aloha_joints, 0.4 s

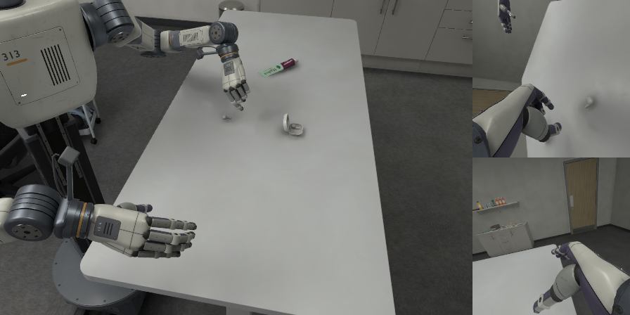R joints 55 32 -53 96 -113 39 -130, 619 17 195, -4 79 -61, 96 20 20, 96, tips 15 -12 123, 21 106 124, 4 106 125, -13 107 122, -28 104 102. L joints -44 36 61 126 83 -75 -74, 297 503 77, 32 31 -89, -63 77 4, 18, tips 15 -24 125, 15 -70 125, 6 -44 75, -10 -40 66, -21 -39 60. Torso joints 752. Base. Camera 1022 -174 745, -55 49 -68, 67 75 1
[-0.776, 0.623, 1.068, 2.194, 1.457, -1.308, -1.287, 0.19, 0.015, -0.024, 0.125, 0.015, -0.070, 0.125, 0.006, -0.044, 0.075, -0.010, -0.040, 0.066, -0.021, -0.039, 0.060, 0.964, 0.562, -0.927, 1.683, -1.965, 0.686, -2.273, 1.00, 0.015, -0.012, 0.123, 0.021, 0.106, 0.124, 0.004, 0.106, 0.125, -0.013, 0.107, 0.122, -0.028, 0.104, 0.102, 0.752, 0.000, 0.000, 0.000]

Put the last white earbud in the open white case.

[-0.849, 0.400, 1.101, 2.298, 1.491, -1.276, -1.462, 0.19, 0.015, -0.024, 0.125, 0.015, -0.070, 0.125, 0.006, -0.043, 0.074, -0.010, -0.041, 0.066, -0.021, -0.039, 0.060, 0.965, 0.560, -0.927, 1.682, -1.967, 0.687, -2.272, 1.00, 0.015, -0.012, 0.123, 0.021, 0.106, 0.124, 0.004, 0.106, 0.125, -0.013, 0.107, 0.122, -0.028, 0.104, 0.102, 0.752, 0.000, 0.000, 0.000]
